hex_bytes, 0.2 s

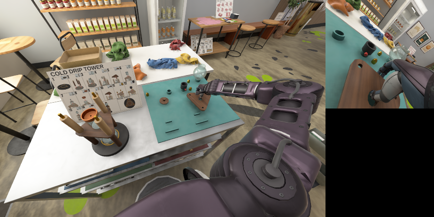R 244 521 527, 0 99 11, -3 -11 99, 40, tips 12 14 104, 20 67 105, 6 67 105, -8 34 48, -18 34 43. Base. Head -28 52. Camera 1395, 0 78 62, 100 0 0

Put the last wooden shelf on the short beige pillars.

97877A6FA7F2814761B0D800800800800800800800800800800800800800800800800800800800800
